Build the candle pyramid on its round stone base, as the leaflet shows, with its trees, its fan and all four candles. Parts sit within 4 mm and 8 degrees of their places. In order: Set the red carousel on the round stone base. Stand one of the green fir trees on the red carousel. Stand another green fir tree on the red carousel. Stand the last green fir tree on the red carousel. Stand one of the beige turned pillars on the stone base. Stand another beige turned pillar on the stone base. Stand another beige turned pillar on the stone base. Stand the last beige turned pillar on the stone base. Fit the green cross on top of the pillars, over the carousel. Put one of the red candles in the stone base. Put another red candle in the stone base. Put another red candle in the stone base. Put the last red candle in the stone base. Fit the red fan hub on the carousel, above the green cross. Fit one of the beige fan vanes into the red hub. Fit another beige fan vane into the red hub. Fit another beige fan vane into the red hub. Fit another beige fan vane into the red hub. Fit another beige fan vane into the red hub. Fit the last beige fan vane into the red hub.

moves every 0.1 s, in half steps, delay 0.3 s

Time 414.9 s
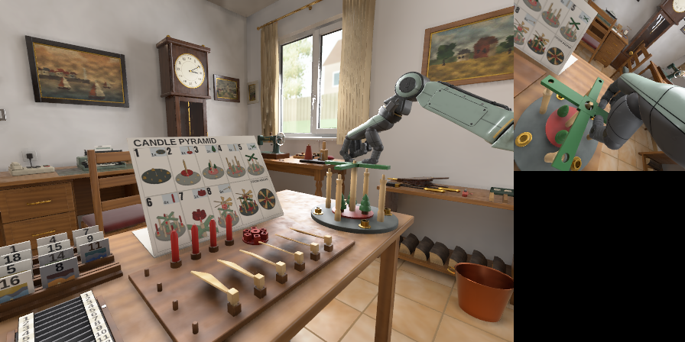C509 R582526440498600500435499576007t523538628i525573630m508555576r486552568e653505357

hold
hold
hold
hold
R500502500
R500504500
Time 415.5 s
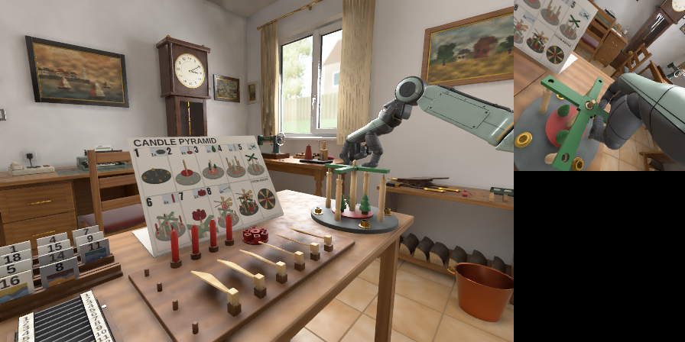C509 R582528440497600500436498576007t523538628i525573630m508555576r486552568e654505356

R500506500502500498500
R500508502
R498510500500500500500
R500510500
R500510500
R500512500
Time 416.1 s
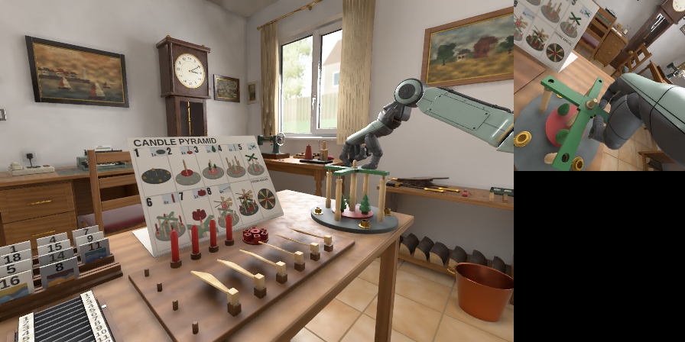C509 R582530441498600500436499576007t523538628i525573630m508555576r486552568e654505356

R500510500
R500508500
Rt503513495
R500502500
hold
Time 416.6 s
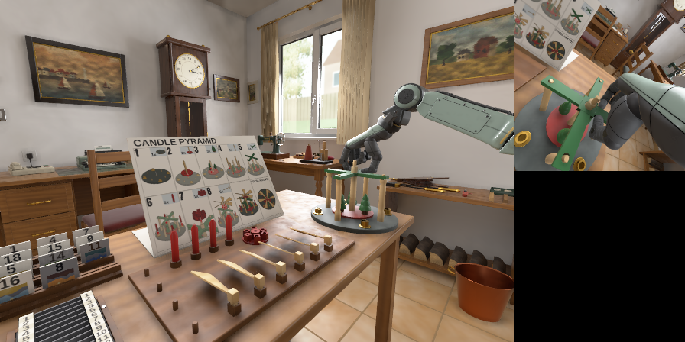C509 R582533441498600500436499576007t523538628i525573630m508555576r486552568e655505355

hold
Rt501511497i501488496
Rt502503507i498499509m500499502r500499500
Rt497482519i495524520m500499506r501498503
Rt498461519i496543517m500498509r501499506
Rt497457511i498542507m500499510r500500508
Rt500472501m500500507r500499507
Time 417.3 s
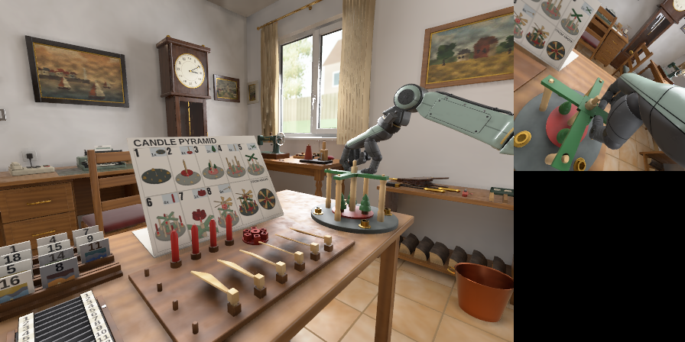C509 R582533441498600500435498576008t524537634i523575638m508554577r486551568e655505355

Rt499487498i500510498m500500504r500499505
Rt499493498i500505498m500500502r500498504
hold
R500496500t499503500i500499500
R500480500t500509501i500497500
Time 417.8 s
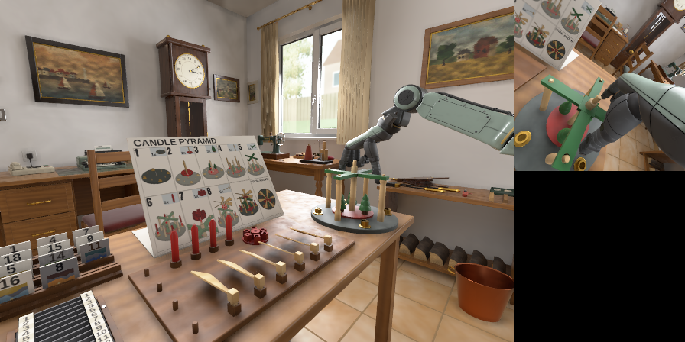C509 R582533441498600500436499576076t521491649i520622650m508553589r487550577e655505355

R500466500t500511501i500495500
R500468500t500511500i500494499
R500476500t499511500i499497498
R500488500t500511500i500498498
Rt500511500i500496499
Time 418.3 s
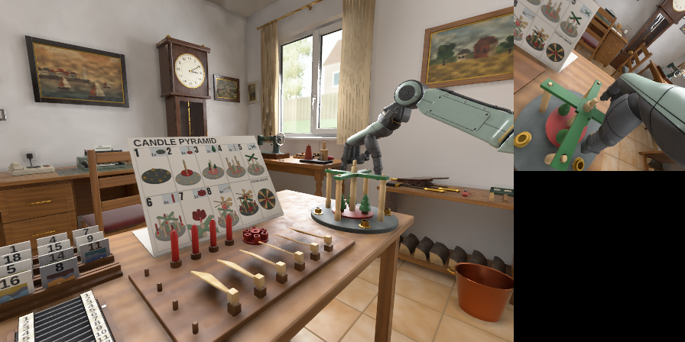C509 R582528440498600500436498576065t520498649i520612652m508552590r486548580e654505357

Rt500511500i500493500
Rt500510500i500490500
Rt500509500i500490500
R500506500t500509500i500489500e500506500
R500520500t500508500i500489500e500522500
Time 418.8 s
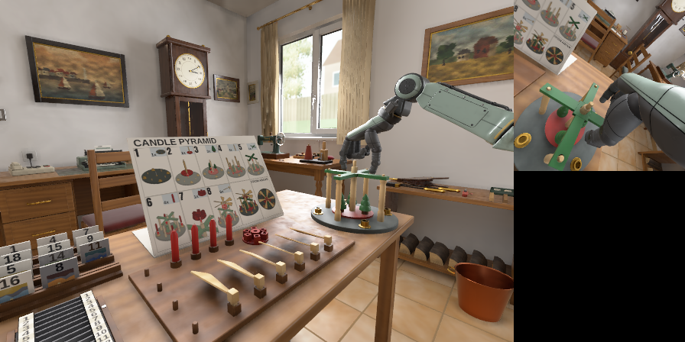C509 R582526440498600500436498576046t520514649i520606650m508552590r486548580e653505357

R500534500t500507500i500489500e500536500
R500538500t500502500i500495500e500538500
R500528500t500503500i500495500e500530500
R500512500t500503499i500495499
Rt500501500i500498500
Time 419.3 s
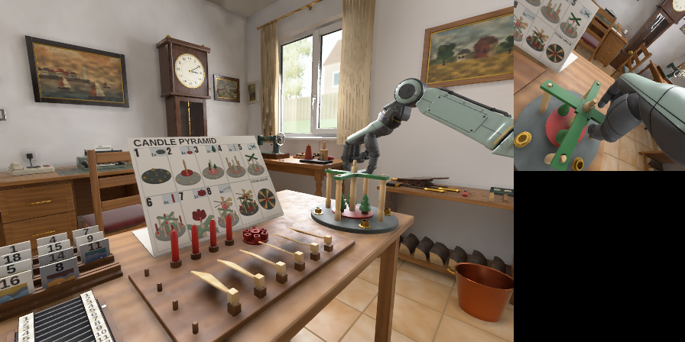C509 R582531440498600500436499576024t519527649i520588650m508552590r486548580e653509357

Rt500502500i500498500
Rt500509498i501491498m500500497r500500498
Rt500499500i500499500m499500500r501500500
R500498500t500497500m500500501r500500501
R500480500t500495501r500500501
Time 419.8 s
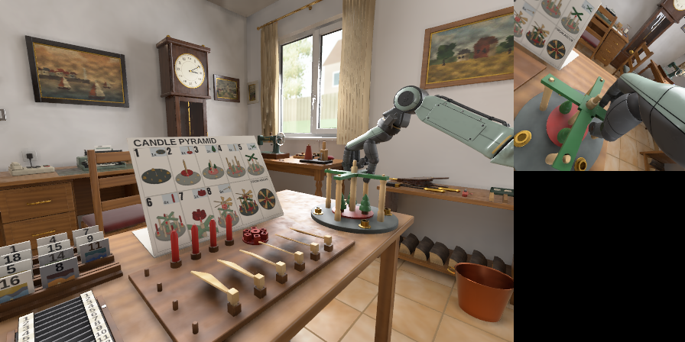C509 R582534440498600500436498576018t520530649i520583650m508552589r486548580e653513357

R498456498
R491428494500498500500
R480410489500494500500
R459414477500490498500
R439432464498488498500
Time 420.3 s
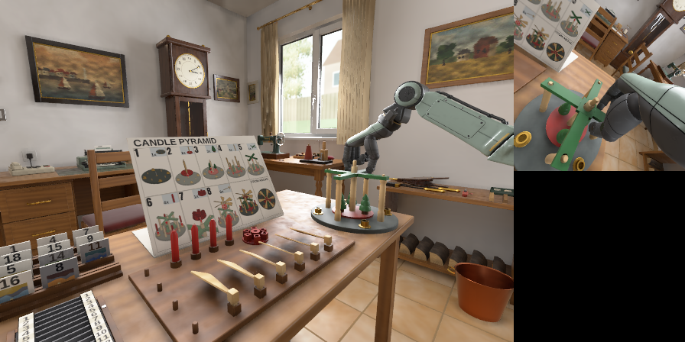C509 R582530440498600500436498576019t519530649i520583650m508552590r487548580e652513359

R421466455498484500500
R410498449500482500500
R407520446500480500500
R409530445498480500500
R410534449498480500500
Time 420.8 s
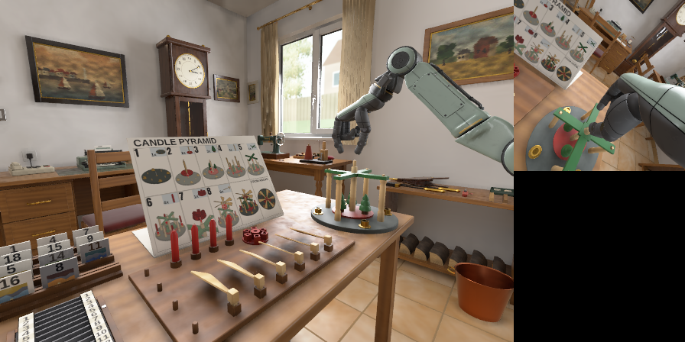C509 R569511433498600500429498570019t519529649i520583650m508552590r487548580e640511370

R410534449500480500500
R409534447500482502500
R409534447500482502500
R411534447500480502500
R409534447498480502500
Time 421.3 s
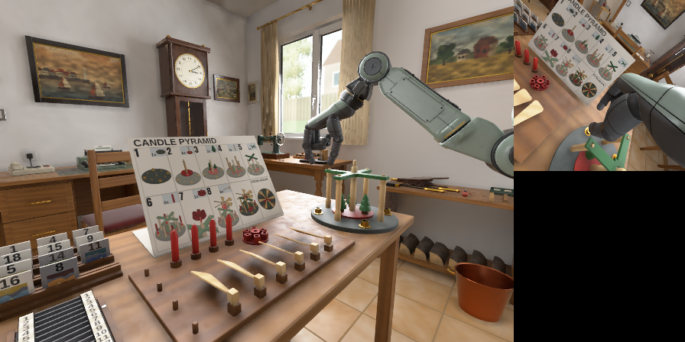C509 R544518419500600500417500556019t519529649i520583650m508552590r487548580e632510370

R409534447498482502500
R409534447500482502500
R409534447500482502500
R409534447500480502500
R411534449500480502500
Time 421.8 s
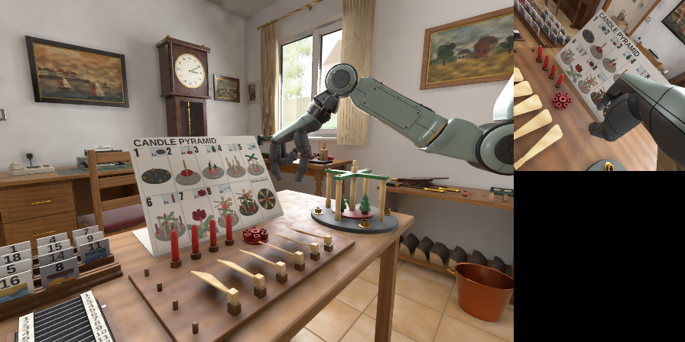C509 R518527405500600500408500540019t519529649i520583650m508552590r487548580e621507369

R414532451500482502500
R425528457500484502500
R439524464498488502500
R457516477498492502500
R475508486500494502500
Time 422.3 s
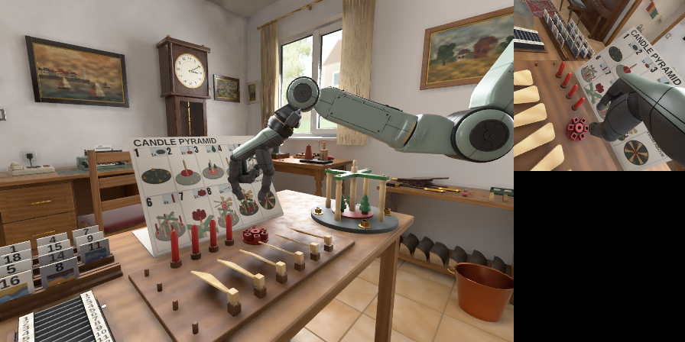C509 R494536391501600501403501523019t519529649i520583650m508552590r487548580e605500369

R489504494
hold
hold
R502502502
hold
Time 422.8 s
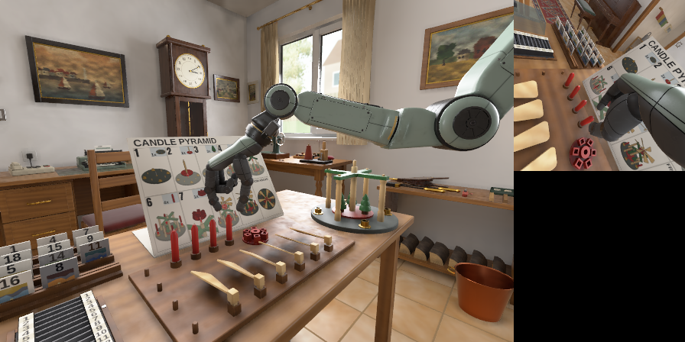C509 R483540385501600501401501516019t519529649i520583650m508552590r487548580e597495368

hold
hold
R500512500t500504500i500497500
R500526500t500505500i500495500
R502536502498500502500t500505500
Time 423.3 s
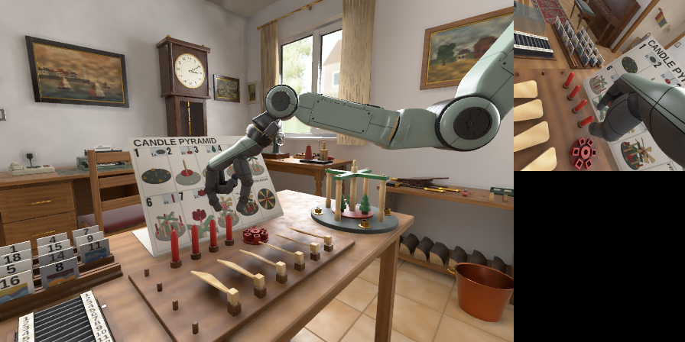C509 R483540385500600500401500516019t519529649i520583650m508552590r487548580e597495368

R502538502t500504500i501495500
R502530500t500504500i501495500
R500518498500500500500t500504500i501495500
Rt500504500i500495500
Rt500504500i500495500
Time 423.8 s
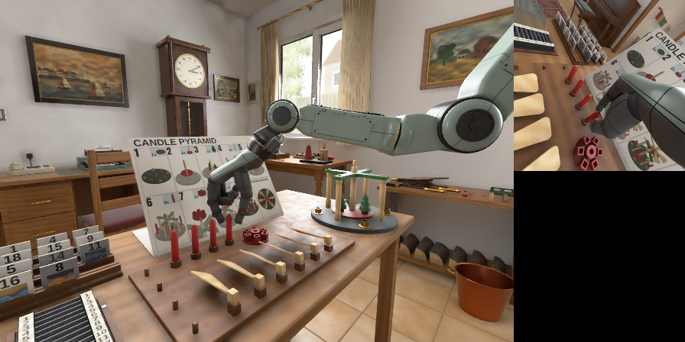C509 R483548385499600500401499516010t520536649i521577650m508552590r487548580e599496368

Rt499504500i500495500
Rt500504500
Rt500505498i501494498m500500499r500500499
Rt501511496i502488495m500500496r500500497
Rt502516494i503484493r500500496
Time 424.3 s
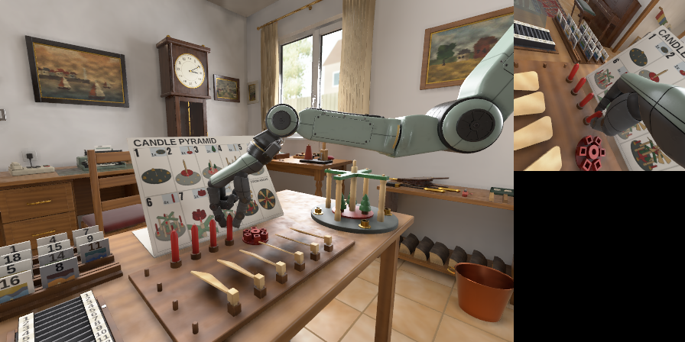C509 R483549385499600500401499516002t519540649i521571651m508552590r487548580e599496368

Ri503485495m500500496
Rm500500496r500500497
Ri502485495m500500496r500500497
R500498500m500500496r500500497
R500482500m500500496r500501497
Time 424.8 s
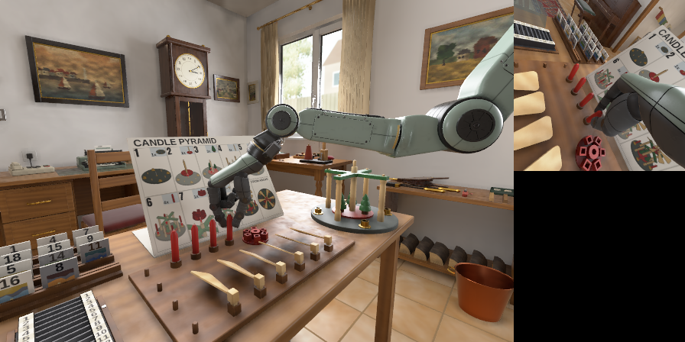C509 R483550385499600500401499516000t519542648i522569650m508552585r487548576e599496368

R502464502m500500496r500501497
R509450503
R521446506m500501497r500501497
R552452517
R584462527
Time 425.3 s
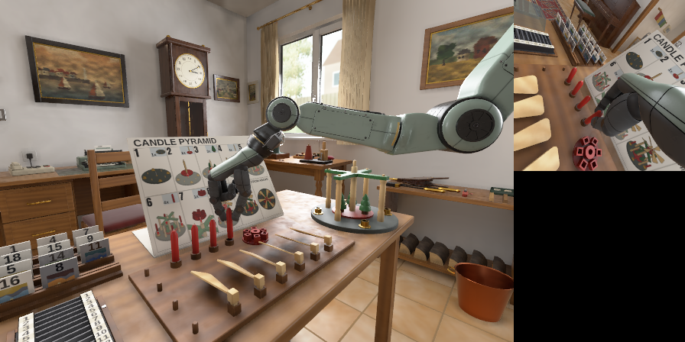C509 R484544385499600500401499516000t519542648i522569650m508553578r487549571e599496368

R599468531r500502499
R601470532
R601472532
R599474533
R599474531
